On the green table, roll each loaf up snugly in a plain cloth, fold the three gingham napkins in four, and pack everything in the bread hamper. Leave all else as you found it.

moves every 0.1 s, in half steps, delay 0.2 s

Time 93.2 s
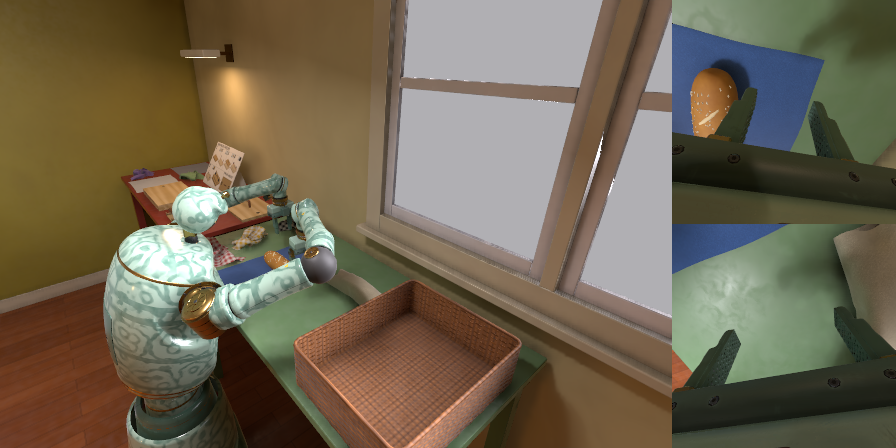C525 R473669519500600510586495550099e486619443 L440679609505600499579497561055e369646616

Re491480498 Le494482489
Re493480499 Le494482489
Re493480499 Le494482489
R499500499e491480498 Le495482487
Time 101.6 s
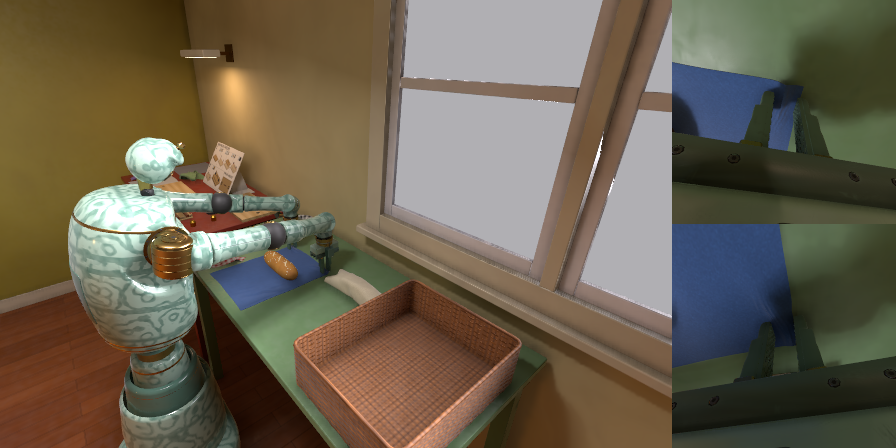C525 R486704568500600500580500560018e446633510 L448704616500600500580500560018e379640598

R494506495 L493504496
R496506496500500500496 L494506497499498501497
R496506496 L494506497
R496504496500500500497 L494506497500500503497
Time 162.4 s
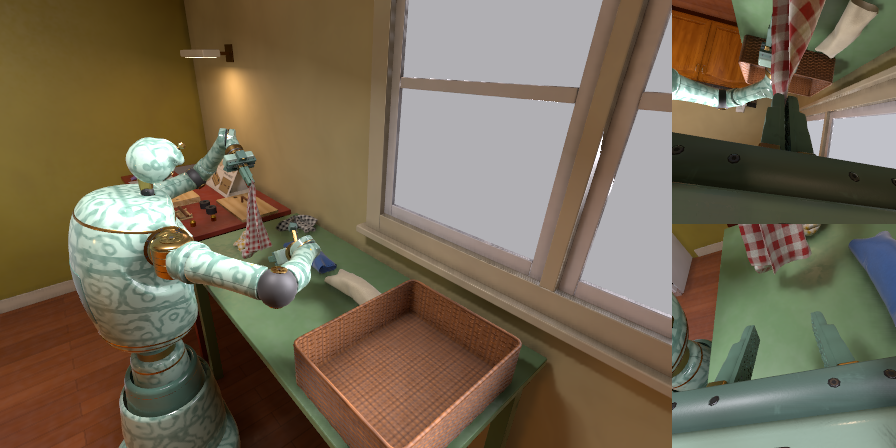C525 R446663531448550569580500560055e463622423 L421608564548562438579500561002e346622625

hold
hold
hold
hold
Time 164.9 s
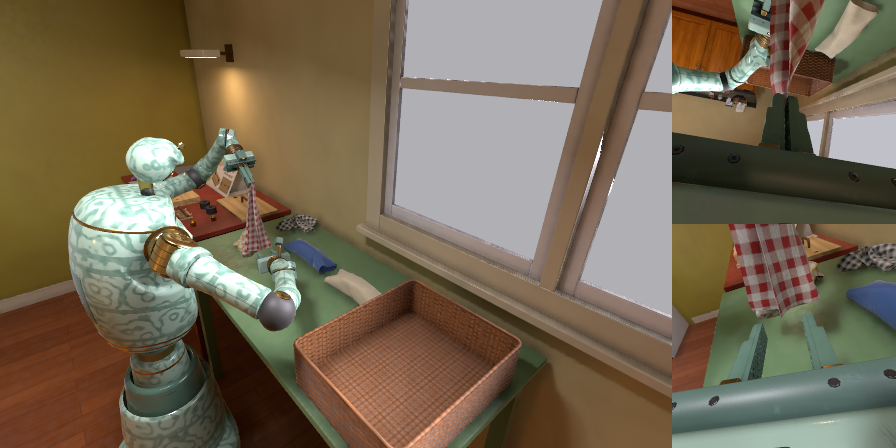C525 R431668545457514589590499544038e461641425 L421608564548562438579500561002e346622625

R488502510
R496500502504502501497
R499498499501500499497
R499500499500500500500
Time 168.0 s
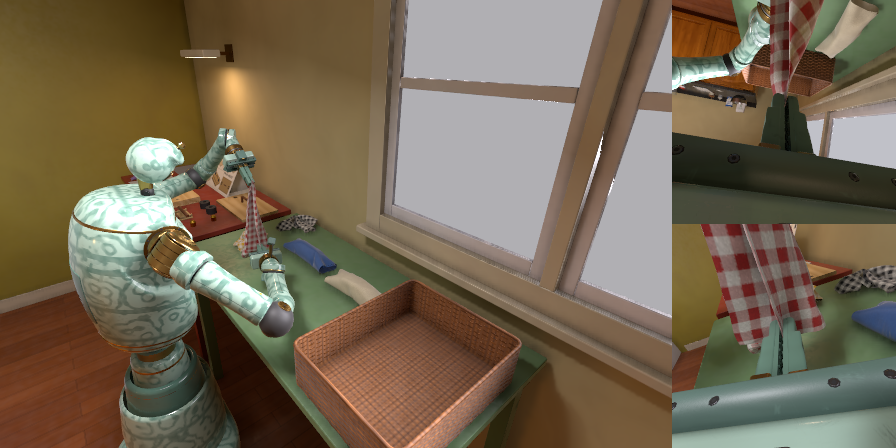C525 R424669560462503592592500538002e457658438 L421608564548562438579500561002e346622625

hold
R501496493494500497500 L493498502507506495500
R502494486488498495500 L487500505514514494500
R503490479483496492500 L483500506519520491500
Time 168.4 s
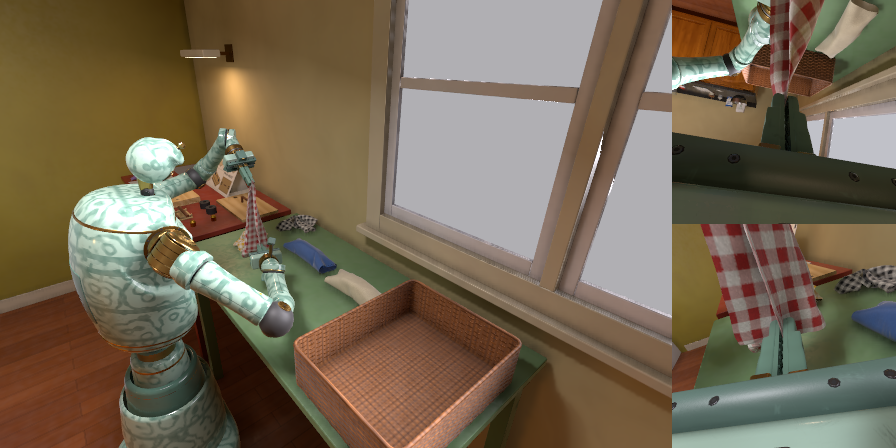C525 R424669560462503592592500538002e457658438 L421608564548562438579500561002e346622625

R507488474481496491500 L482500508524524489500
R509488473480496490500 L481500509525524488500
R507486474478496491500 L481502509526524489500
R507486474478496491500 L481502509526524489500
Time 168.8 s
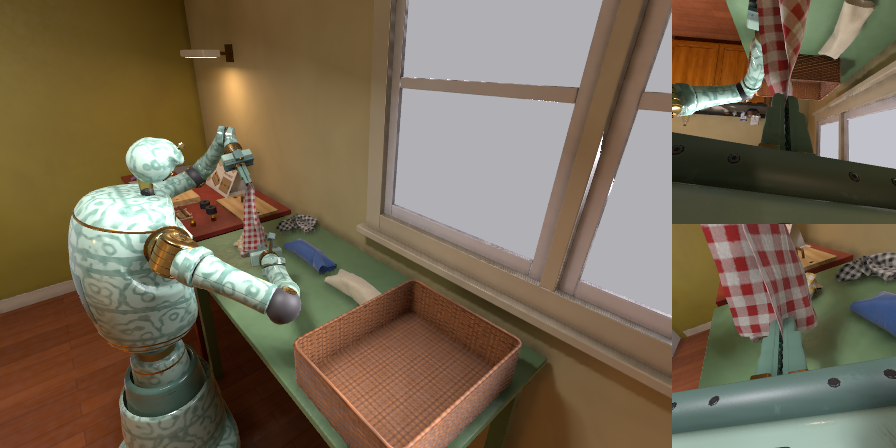C525 R425667556461515591592500540002e464644437 L417608565544567440586487549002e346620625

R506486476480496490500 L481502509524526489500
R506484476480496490500 L480502506524526489500
R508484477480496490500 L482502508525524490500
R508484477478496488500 L480502506524526492500e504492498
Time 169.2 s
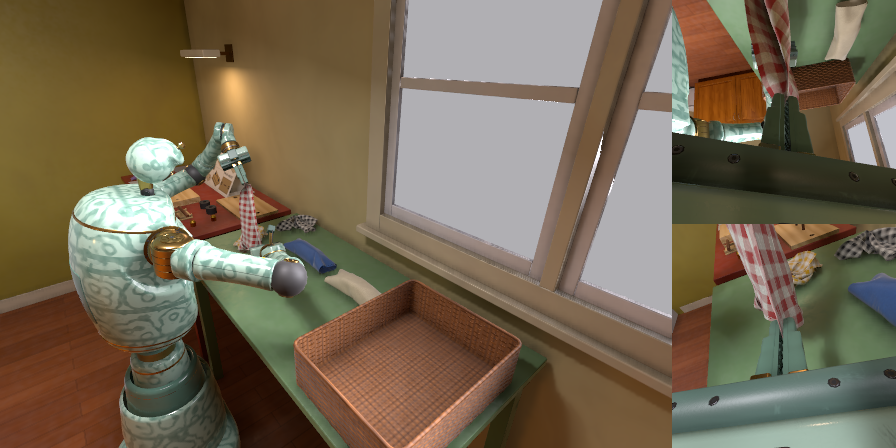C525 R426664550460531586591500542002e468623438 L413609567540574445592472528002e346618625

R508482477478496488500 L480504506522528493500e504494498
R505482477478496488500 L482506508522528493500e504494498
R505480477480496490500 L480506506522530493500
R505480477480496490500 L482506505522530493500
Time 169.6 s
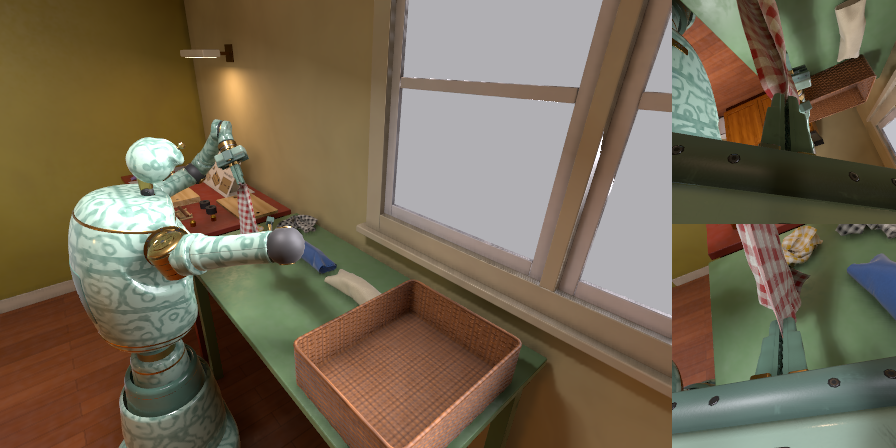C525 R428661545461547579589500545002e466601440 L410610569535580452592462504002e347616625

R505478477480496490500 L482508505522530493500
R503478479480496490500e466434510 L482508505521528492500
R503478481480494490500e472452504 L482508505520528494500
R505480480480494487500e473458500 L483508504520530496500
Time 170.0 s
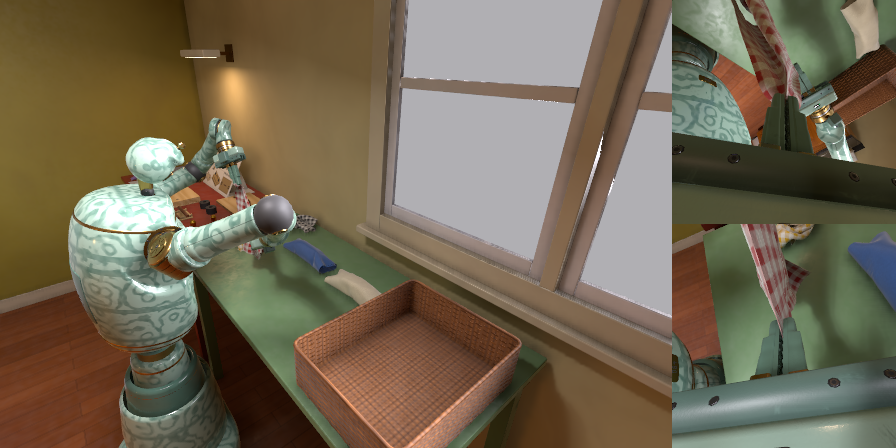C525 R429657540463561570588500547002e460583443 L406612571529586459588459477002e347614624

R505478480480496487500e470458503 L486510503520530496500e493482502
R502476480481498488500e469458504 L485510502520532496500e480470504
R499476480481496488500e471462506 L483510504518532498500e473462505
R501476482481496488500e475470504 L483510504517532499500e472460504
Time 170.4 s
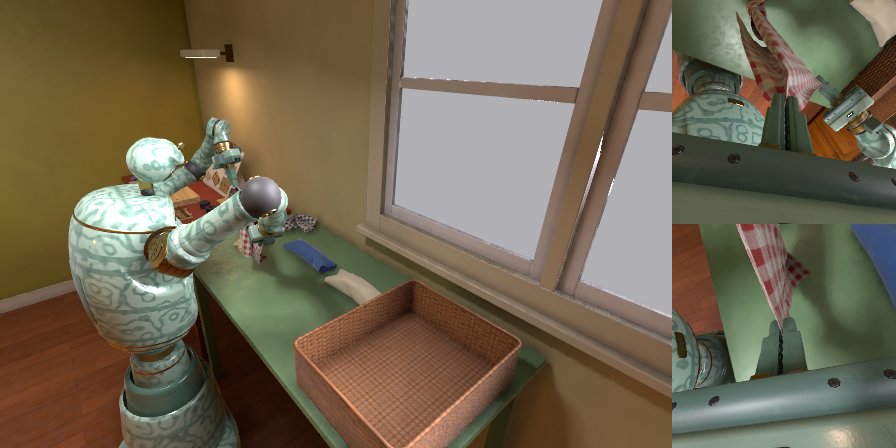C525 R430653536467574558587499550002e454573443 L403614572525591466578460452002e347612624

R502476483480496490500e478476504 L485512502517532499500e475462501
R502474483480496490500e478478504 L486512501517532499500e480466498
R499474483481496488500e480480504 L486514501517532499500e486472498
R498474485480496487500e485484508 L486514501517532499500e490476496
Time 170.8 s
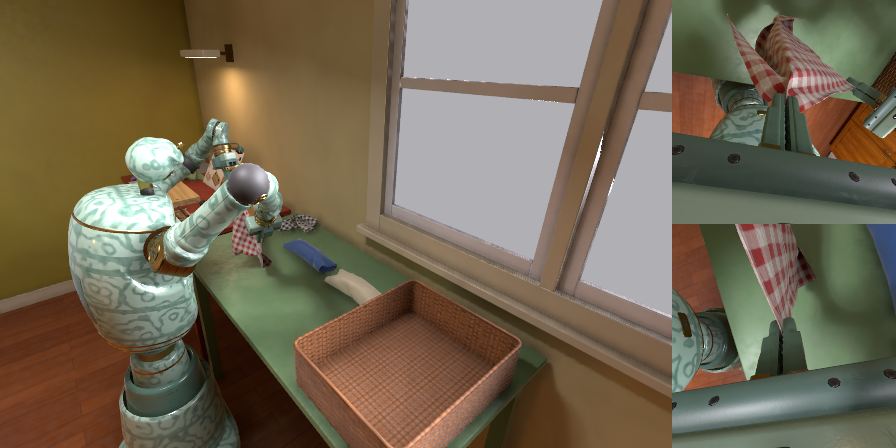C525 R430647532473584546585499552002e448566443 L399617572518594473563467430002e341604625

R498474485481494488500e486486509 L487512499517534499500e496480496
R498474485481494488500e486486509 L489514498516534501500e494476495
R498474487481496488500e489488512 L490514496513534504500e491468492
R497474489481496488500e489488515 L490514496512534505500e493466490
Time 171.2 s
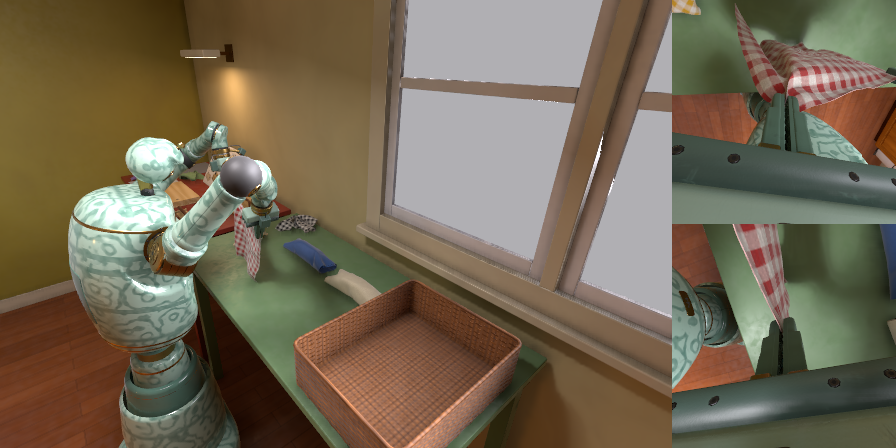C525 R430642528479592532584499555002e444562444 L396620572513597481543477413002e339599624

R497472489482496487500e489490515 L490514496512534505500e495470490
R497472486482496487500e491490516 L490514496513534504500e501476490
R497472486481496488500e492490517 L488514495513534504500e505484491
R497472489481496488500e491492522 L490516493513534504500e512490492
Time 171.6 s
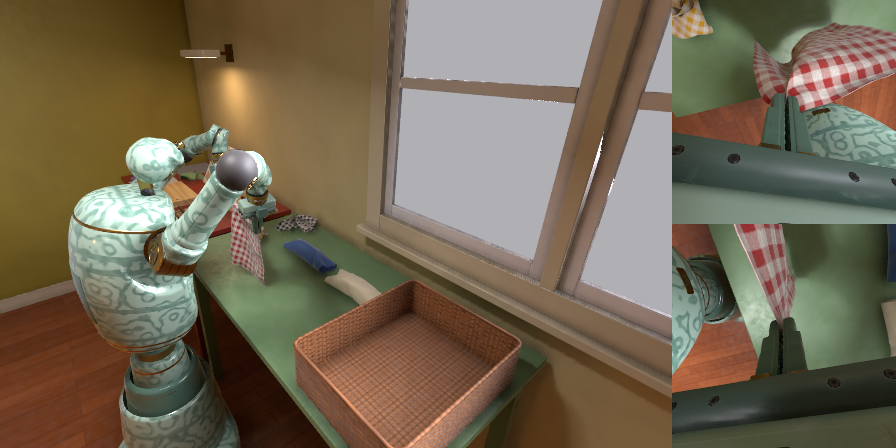C525 R430636525488598518582499558002e441559447 L394624572506599488519487403002e338592622

R495474490482496487500e490492523 L491518495512532505500e515496492
R495478493485496489500e494494519 L494512497510526504500
R497484494490498493500e496496513 L494506497507518501500
Re499498507 L497504497
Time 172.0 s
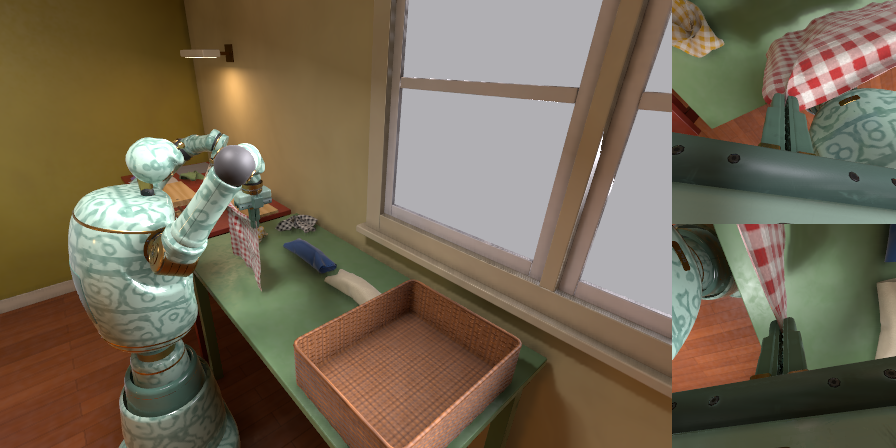C525 R429630523497600505580500560002e439557451 L392627571501600497494497400002e340590621

R499498499 L499502499501502501500
hold
L500498500
hold
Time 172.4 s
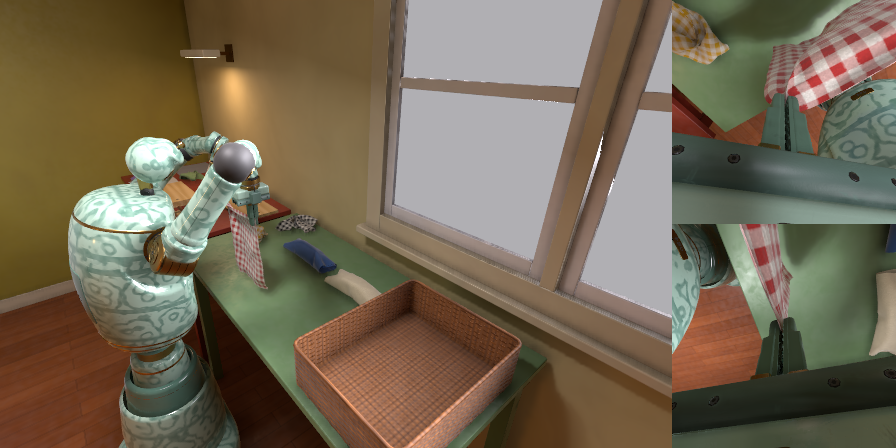C525 R429628522500600500580500560002e439557453 L392628570500600500486500401002e341590620

hold
hold
hold
hold
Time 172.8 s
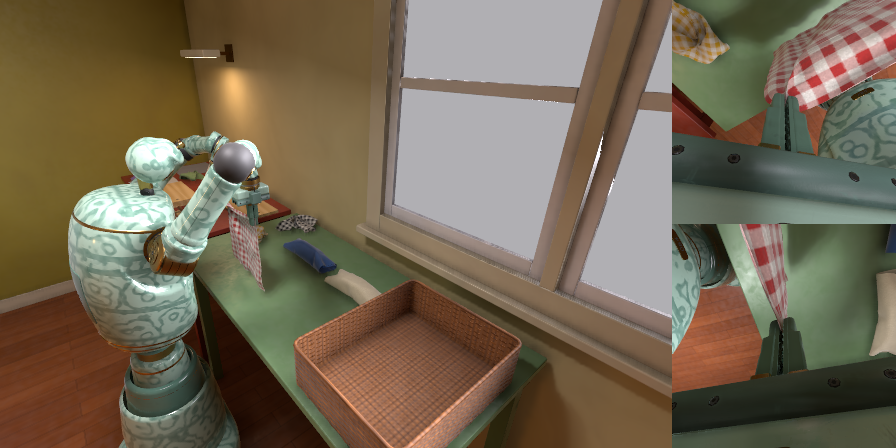C525 R429628522500600500580500560002e439557453 L392628571500600500486500401002e342589620

hold
R503512503e516514506 L503512503
R507526507499498499500e530526514 L509528505
R515540511e538532518 L515540511
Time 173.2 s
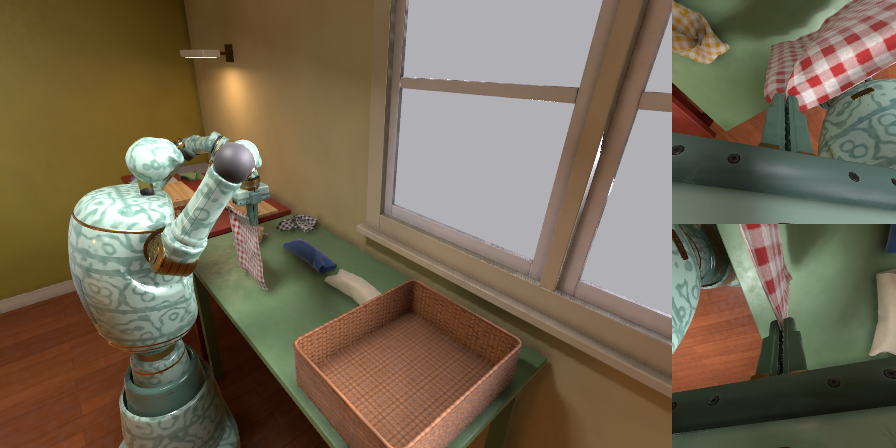C525 R429628522500600500580500560002e439557453 L392628570500600500486500401002e342589620

R519546515e538534521 L519546515
R521546516e539538522 L522546517
R523542519e535538521 L525544520
R529540521e526532522 L528540520
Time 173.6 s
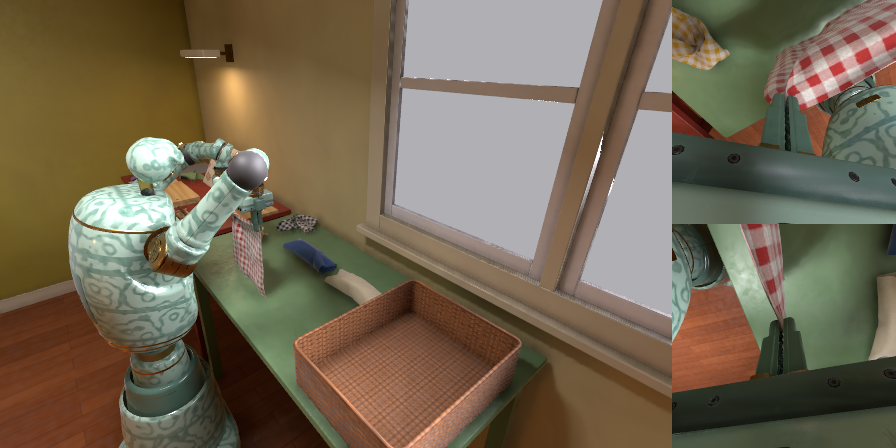C525 R432636525500600499579500561002e446563457 L395636573500600500486500401002e344596622

R531538523 L531538523
R532536524 L531536526
R532536524 L531534526
R534534525 L534534525
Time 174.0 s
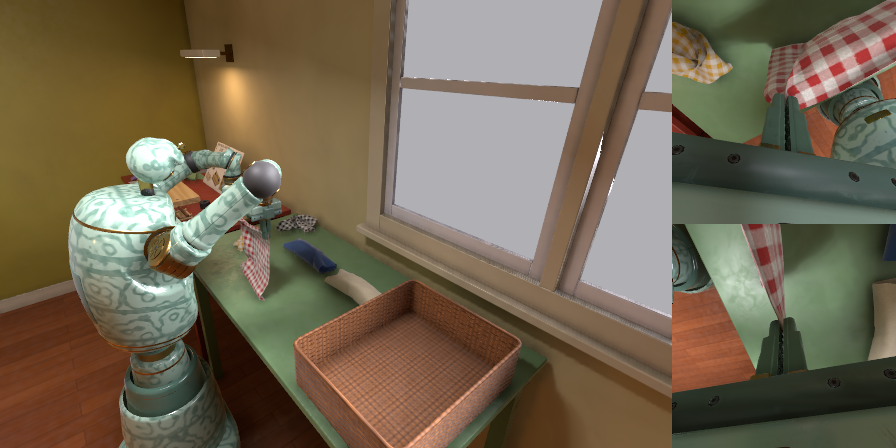C525 R438645529500600499579500561002e452570462 L401646577500600500486500401002e346604623

R536532525 L535534527
R536532525 L532534527
R534534525 L532532527
R532536524 L534534525
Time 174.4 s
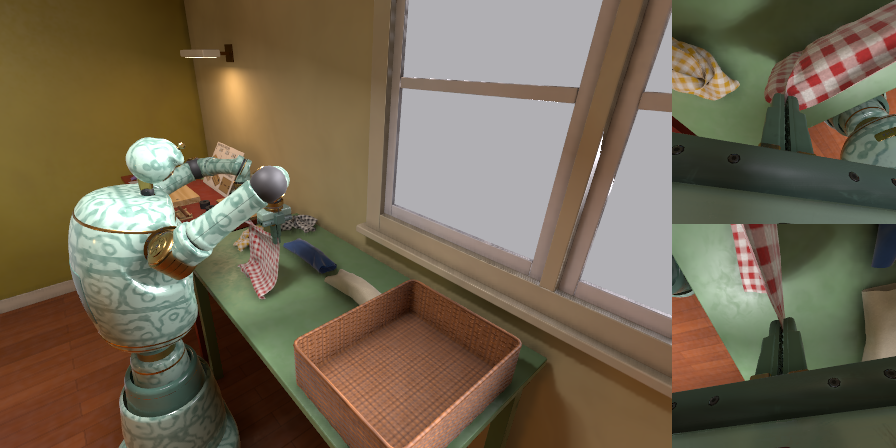C525 R445653535500600499580501561002e455575468 L409653583500600500486500401002e350611623

R532536524 L532536524
R534534525 L532534524
R534532525 L531532526
R534534523 L532534527
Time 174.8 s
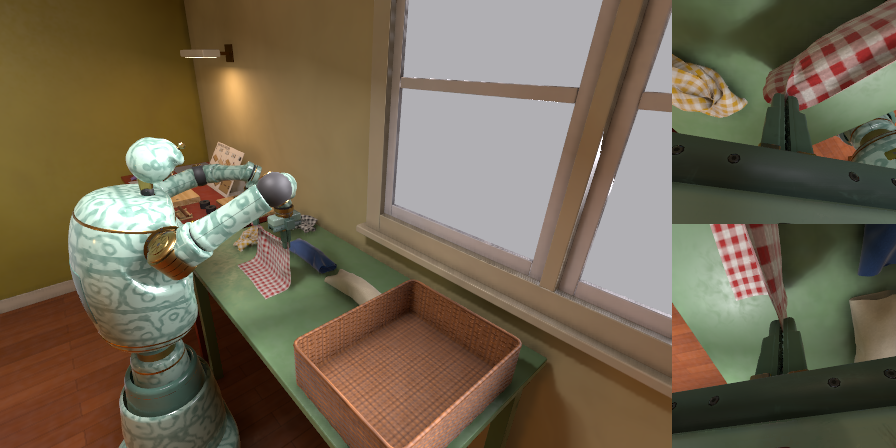C525 R453661541500600499580501561002e457581473 L416661589500600499486499401002e353618622

R534534523 L532536527
R534534525 L534534525
R532532524 L532532524
R526526519 L525524520
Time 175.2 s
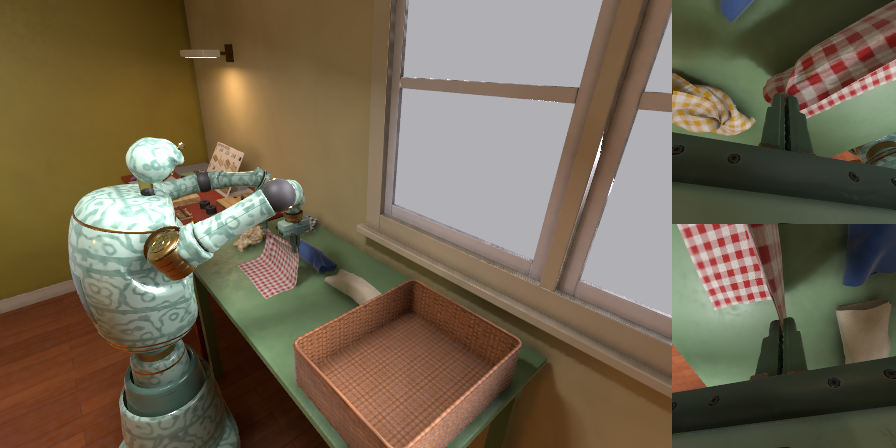C525 R460668546500600500580501561002e459588479 L424669594500600499486499401002e356625620

R518516513 L516516515
R507506507 L509506505
hold
hold
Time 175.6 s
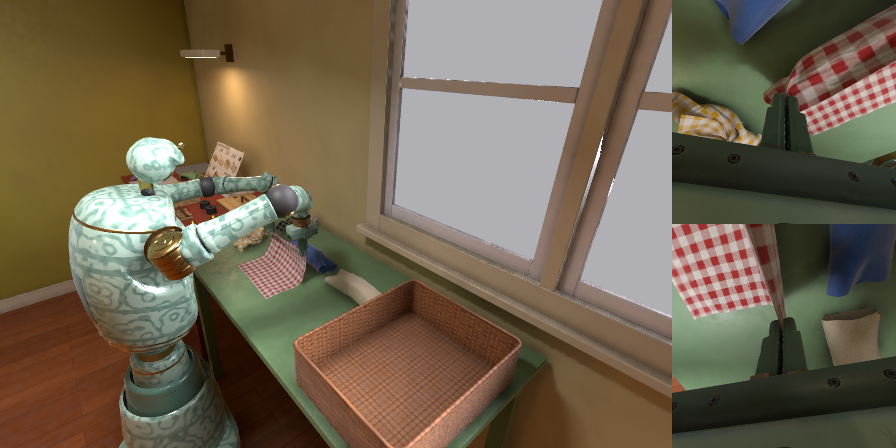C525 R466674551500600500580501561002e459593484 L430675599500600499486499401002e360629618

hold
hold
R491500492501500496500 L491500495
R482500487503500494500 L485500489
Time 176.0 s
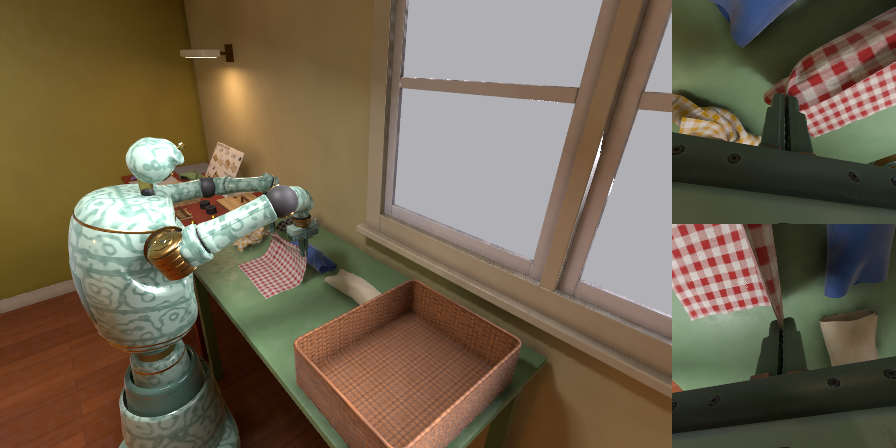C525 R466675551500600500580500560002e459593484 L430675599500600500486500401002e360629617

R474498481505500494500 L478500485501500501500
R469500477507498493500 L474500481
R468502476508498491500 L472502480
R468502476508500491500e496476480 L472504480
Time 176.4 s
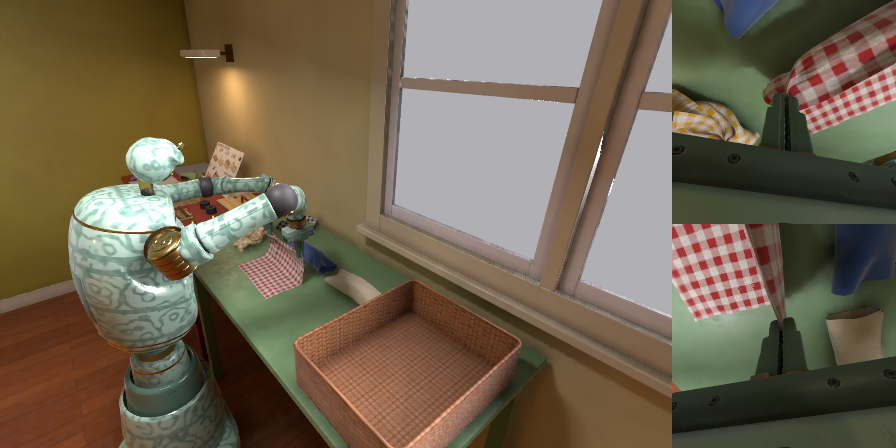C525 R462675548504600503579495560002e460591481 L427675597500600500486500401002e358629618

R468504476507500490500 L471506479500498500500
R468506476505500491500 L471508479
R469510477507500493500 L472512480
R469514477507500493500e504500487 L474516481
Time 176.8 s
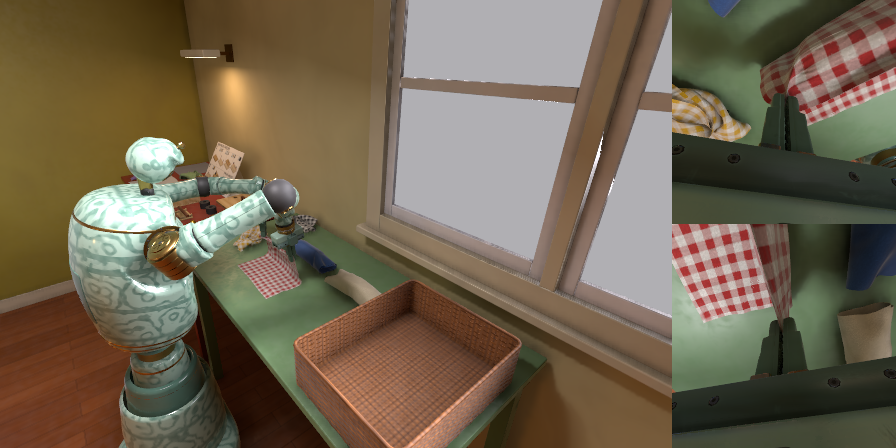C525 R455676543512599508579486560002e459587477 L420676592500600500487500401002e354629620

R471516479505500491500e509514490 L474518481
R472518480505500491500 L474520481
R472520480507500493500 L475522480
R472520480507500493500 L475522480
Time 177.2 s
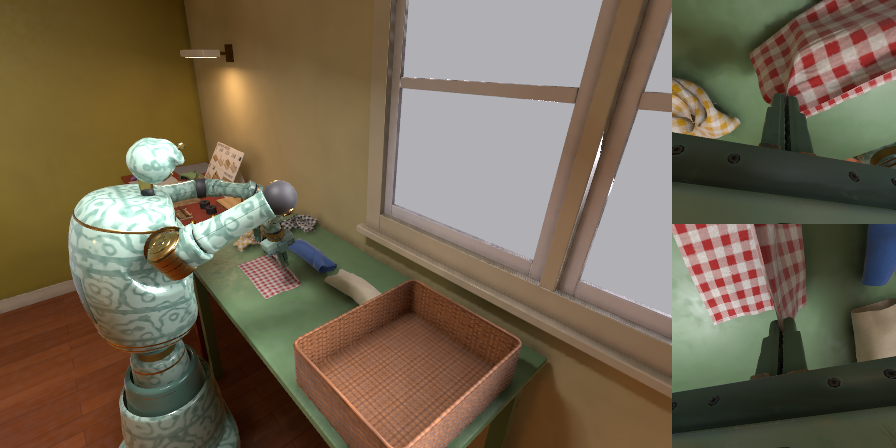C525 R449679539518598513578478559002e460587474 L415680588500600500487500401002e351631622

R472522480505500491500 L475522483
R474524481505498491500 L477526484
R475524483507498490500 L477528484
R477526481507500490500 L479528484
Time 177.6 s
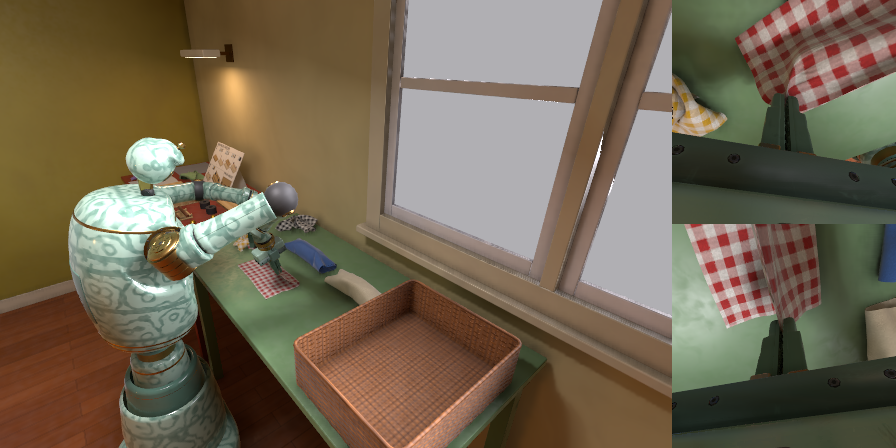C525 R443684534524596518576470558002e460588475 L410685584500600500487500401002e348634623

R478526483505500491500 L481528485
R478528485507500493500 L481530485
R478530485508500491500 L483532489
R481532485507500490500 L484532491
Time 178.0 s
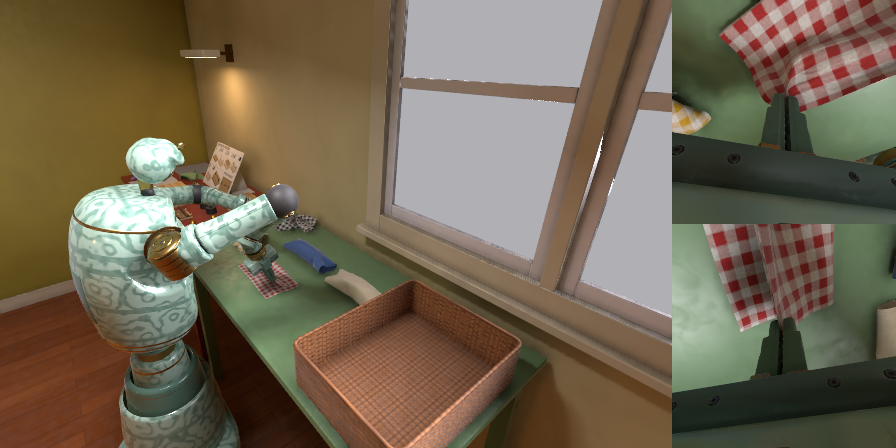C525 R439690531530593522573463557002e460591479 L405692581500600500487500401002e346639622

R482532487507500490500 L487532491
R484532488507500490500 L487532491
R488524492505500494500 L491526495
R491516495504500496500e492512523 L496518496
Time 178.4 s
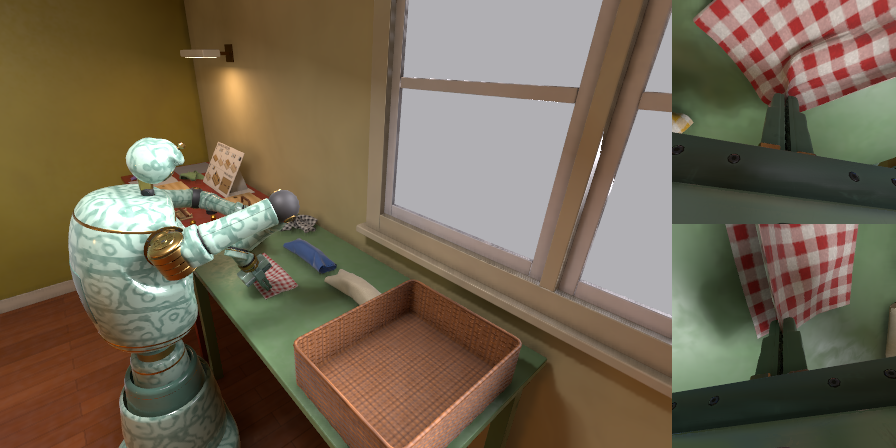C525 R435697528536589527571455554002e460598486 L402699579500600500487500401002e344643622

R496508496e495504514 L497508497
hold
hold
hold
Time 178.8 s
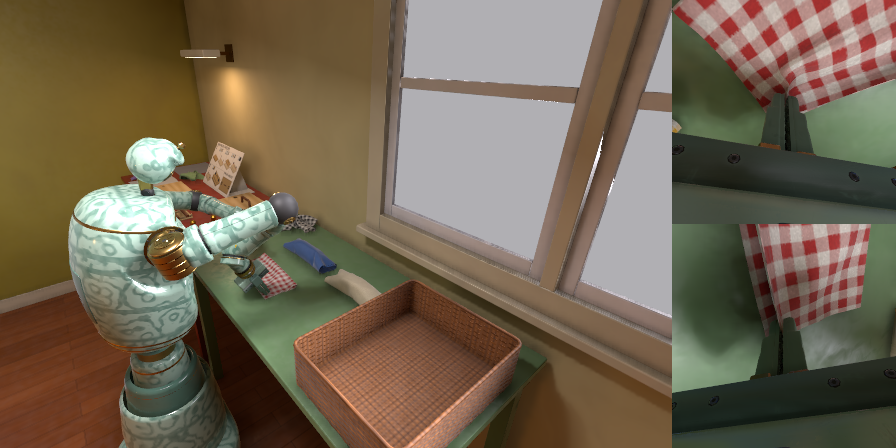C525 R433701527539587529569451553002e459601491 L401702578500600500487500401002e343646621

R500498500500500500510 L499498499501500501508
L497500500501500501518
R499498499
R499496499500500500506 L497500500500500500510
R499496499
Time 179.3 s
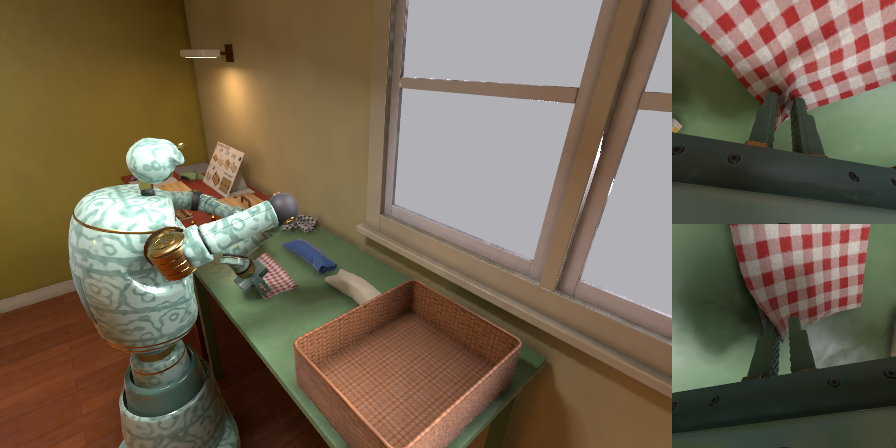C525 R433700527539587529570452553012e459601491 L401702578499600501487500401020e343646621

L497498500
hold
R500498500 L499498499
hold
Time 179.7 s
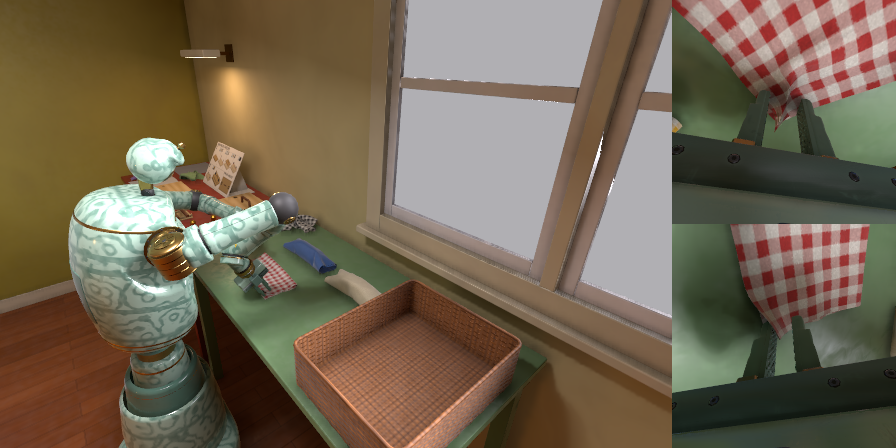C525 R433700527539588529570452553018e459601491 L401702578499600501487500401030e343646621

hold
R484486488497500503500 L499478499499498499500
R472472480495502509503 L500454500499494499500
R474462481493508513500 L497438503499486499500
R481460491494516516507 L498434509500480500504
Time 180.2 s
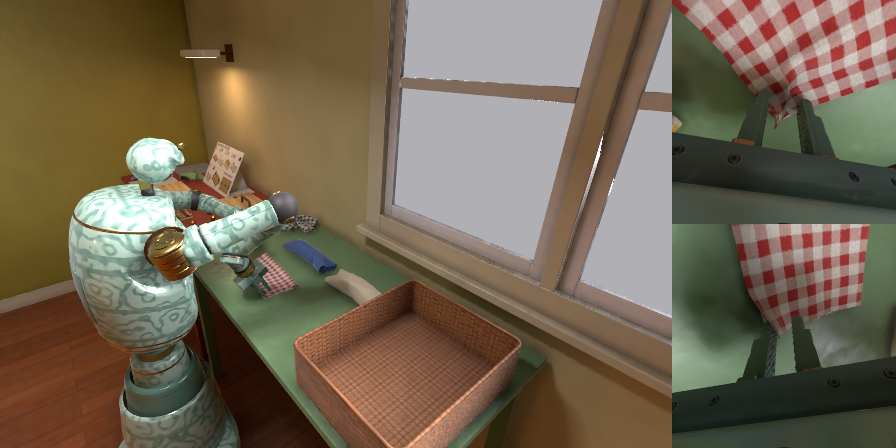C525 R432699526538588528570453553018e459600490 L401701578500600500488500401030e342645622

R489464509495524520500 L494440524500476500500
R495470523498530520504 L489448539500472500500
R497474533499532518500 L487456550500470500500
R499476537499532518505 L484462556500470500505
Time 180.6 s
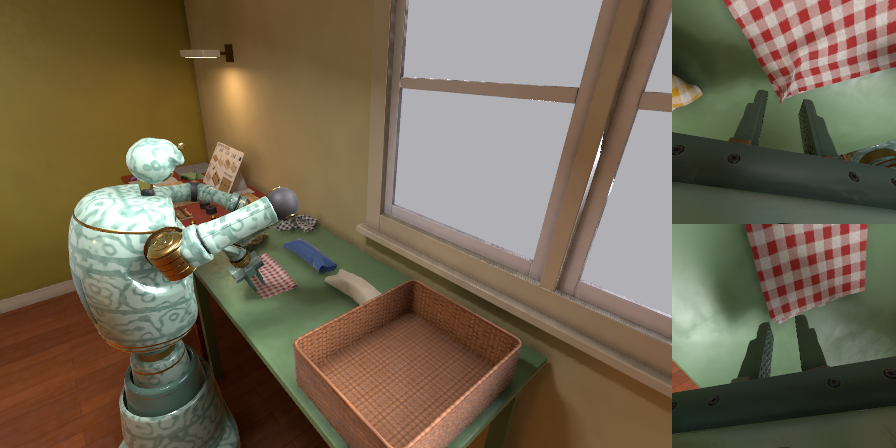C525 R428691525530593521581464547025e460595484 L400687581500600500501500400034e342635625

R499480537499532518500 L487468556500470500500
R499484534498532517500 L491470551500470500500
R499488534499532513500 L493474546500470500500
R497488536500534511503e494506519 L495476541501470501500
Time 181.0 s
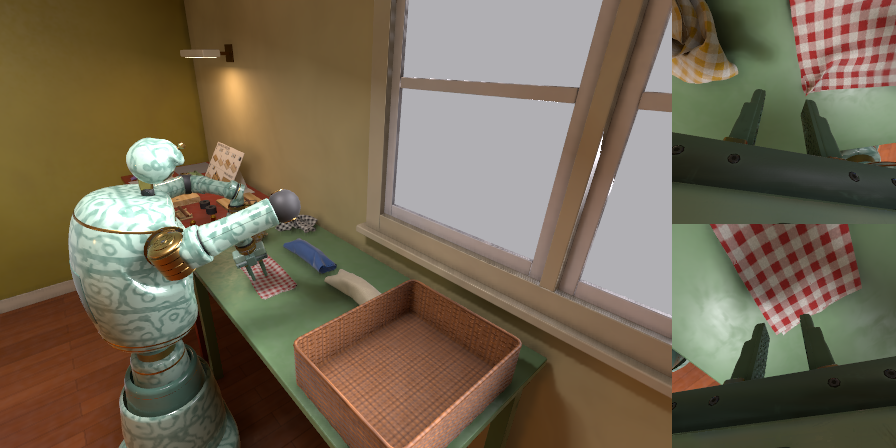C525 R427685532520597514594477526034e462596481 L397679592501600500524499403039e333628628

R496488534500536508500 L496478540501470501500
R497490533500536508500 L497480538500470500503
R497492533500534508500 L499482540500470500500
R497492533500534508504 L500482538500470500500
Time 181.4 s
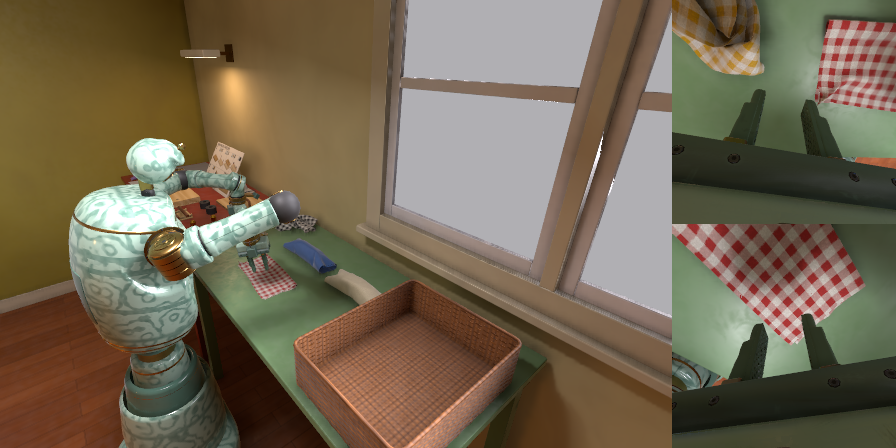C525 R427683540514599509599486500037e461598485 L396674602500600500545500411039e328624629

R496492534500536508500 L500484535500470500500
R496496531498536509500 L500484535501470499503
R498498528499536507500 L501486534503468500500
R498500526500536506500 L500486533501468501500
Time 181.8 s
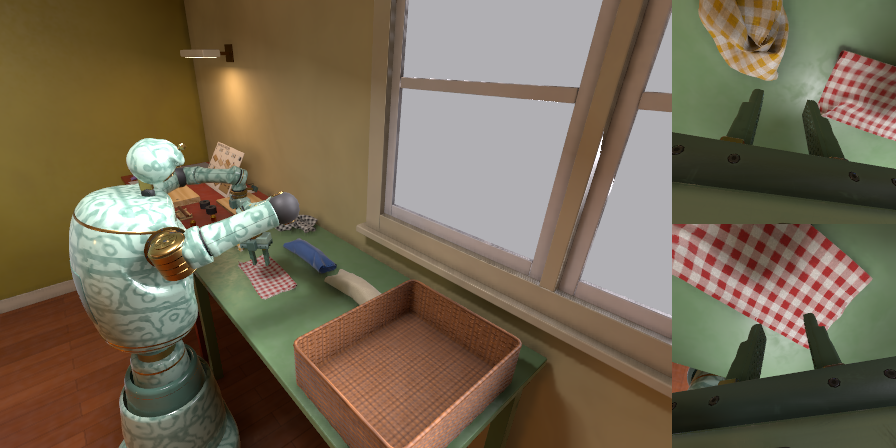C525 R426681547509599505596493474041e460600489 L396670610500600500565499424042e326621629

R498500526500536506500 L501486531500468500500
R497498524499536504500 L500486530500466500500
R497498521499536501500 L500486530500466500500
R498500520500536503500 L501488528500468500504
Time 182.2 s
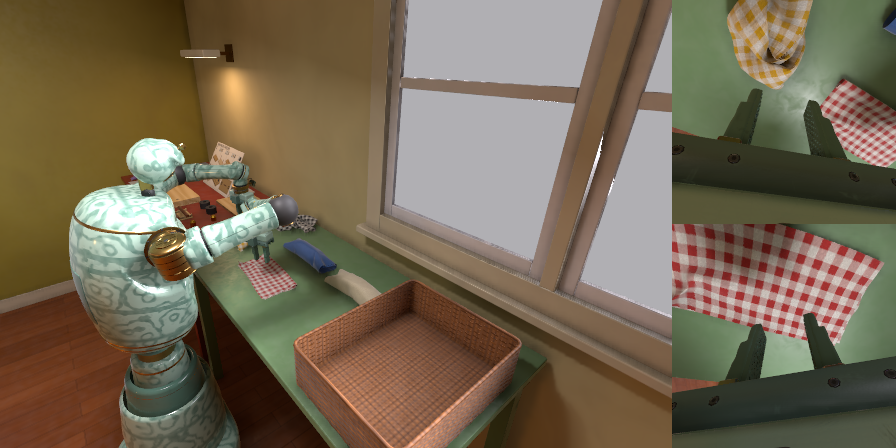C525 R426681553505600503586497449041e458604493 L396667618500600500581500442045e325619630

R498500520499536504500 L503490527501468499500
R499498518499536504500 L502490524501468499500
R499498513500528503500 L501492520500474500500
R500500508500518500500 L501494514500482500500
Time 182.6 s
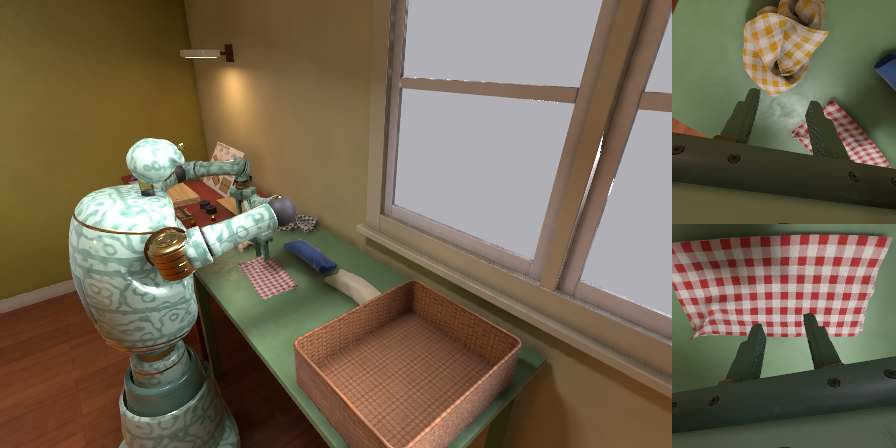C525 R425681558502600500568499427041e457606497 L397665624500600500593500464049e324617630

R499500504500508500500 L500496506
hold
hold
hold
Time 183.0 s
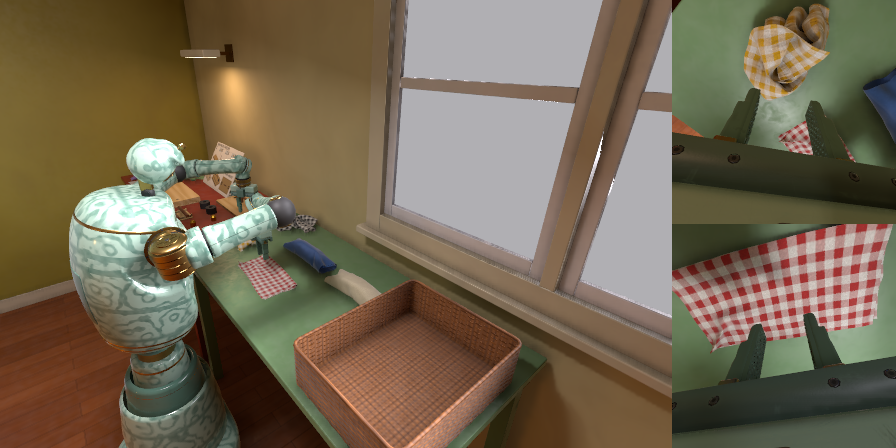C525 R425681560501600499557499418041e456607498 L397664628500600500597500477049e325616629

R500514500
R499532501
R499548501501502501500
R497556500
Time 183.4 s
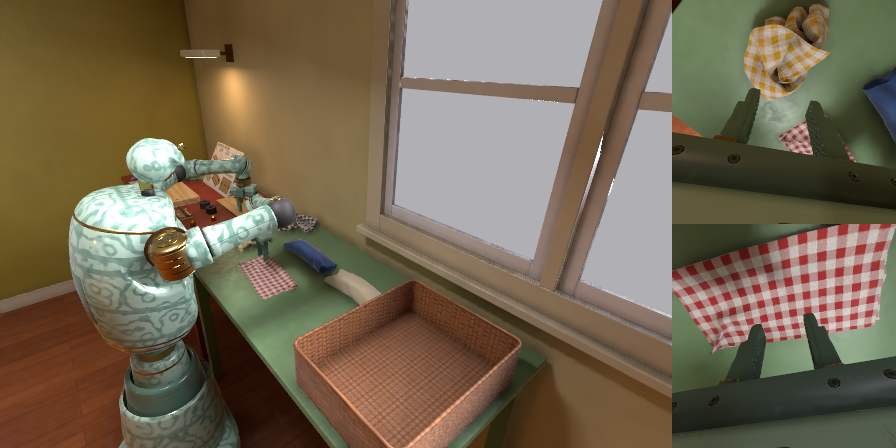C525 R425683560500600499557499418041e456608498 L397664628500600500597500477049e324616629

R497560500
R497558503
R497546503
R497532500
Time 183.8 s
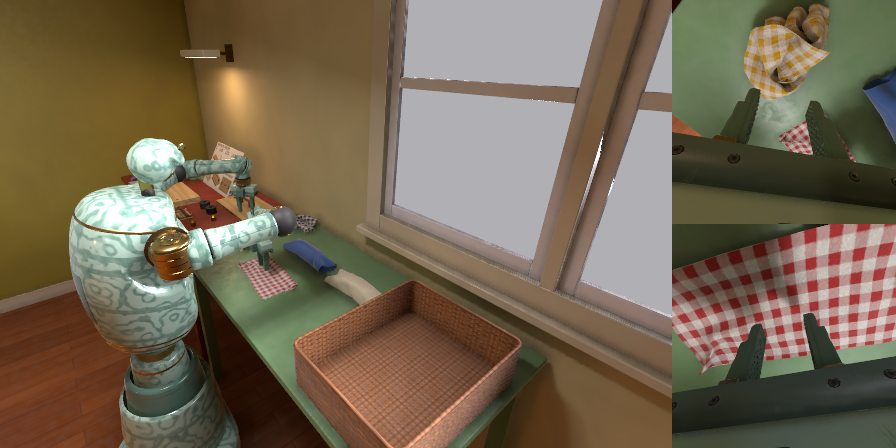C525 R425696561500600500556500417041e456616500 L397664628500600500597500477049e324616629

R499516499
hold
hold
hold
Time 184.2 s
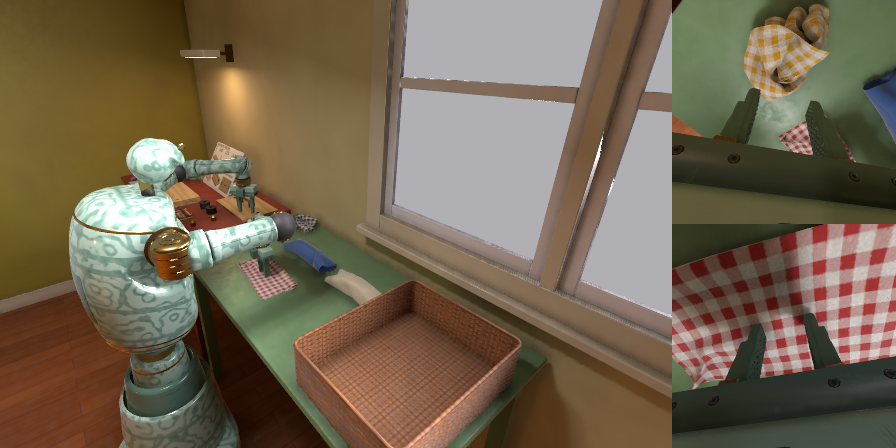C525 R425702561500600500556500417041e455621501 L397664628500600500597500477049e324616630

R500506500
R500512500
R499510499
R499506499
R499506499
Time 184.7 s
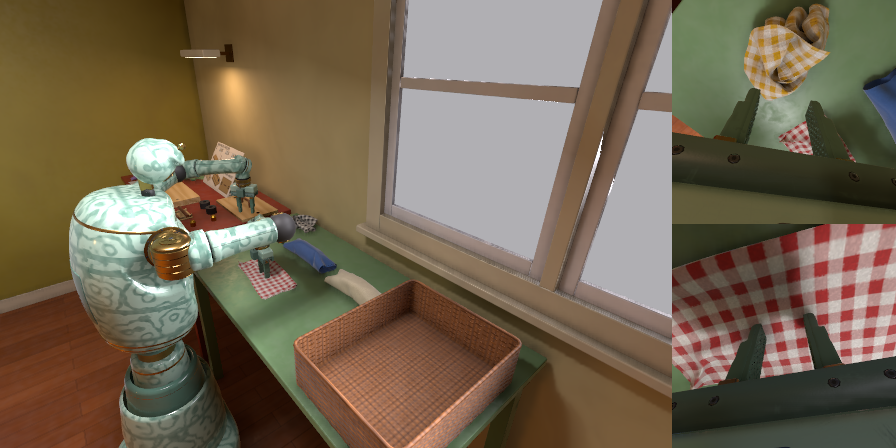C525 R425703561500600500556500417040e455622501 L397664628500600500597500477049e324616629

hold
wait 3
R499504499500500500495
hold
hold
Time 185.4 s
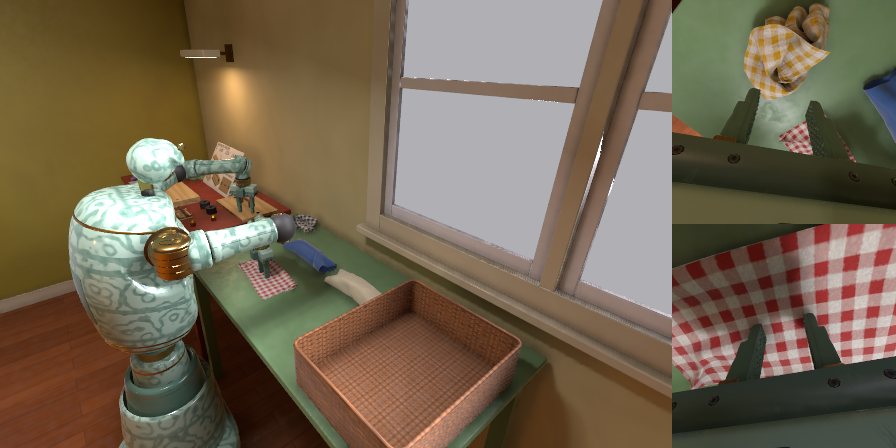C525 R425703561500600501556501417041e455622501 L397664628500600500597500477049e324616629

hold
R501506499500500500494
hold
hold
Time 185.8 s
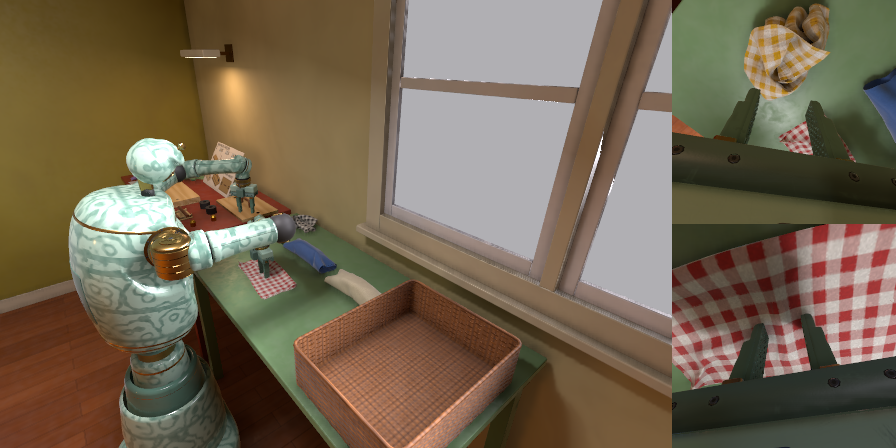C525 R425703561500600501556501417030e455622501 L397664628500600500597500477049e324616629

R501504499
R501504499499500499495
hold
hold
R500506500
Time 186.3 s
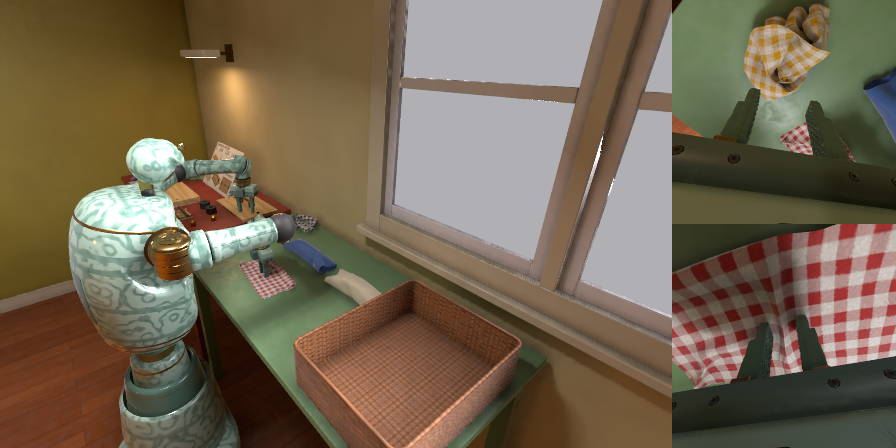C525 R425703561500600501556500417025e455622501 L397664628500600500597500477049e324616630

R501506499500500500494
hold
R501504499
hold
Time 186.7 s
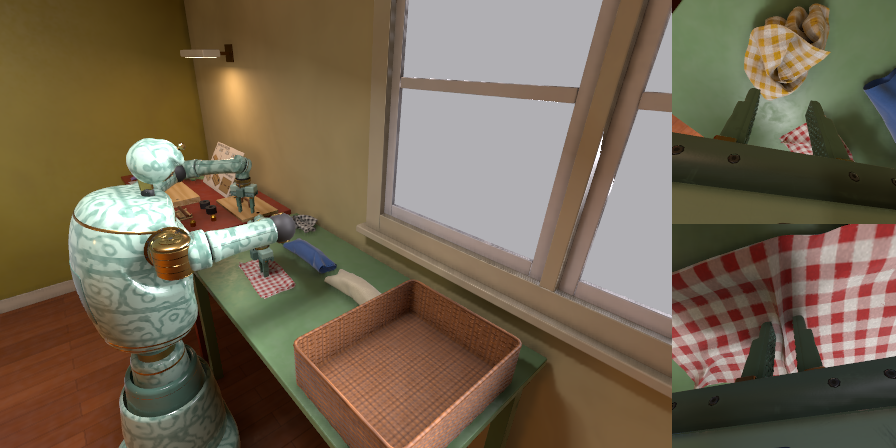C525 R425703562500600501556501417020e455622501 L397664628501600500597500477049e324616629

R501506499500500500494
hold
R501504499
hold
R501506499499502499496
